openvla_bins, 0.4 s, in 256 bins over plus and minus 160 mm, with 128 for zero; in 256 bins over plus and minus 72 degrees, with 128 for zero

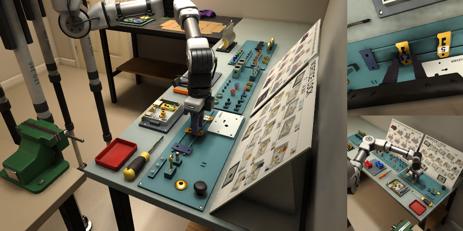R 75 36 830, 1 83 56, 44 -51 74, 31. Camera 529, -2 -83 -56

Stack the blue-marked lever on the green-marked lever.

128 134 132 128 128 128 82
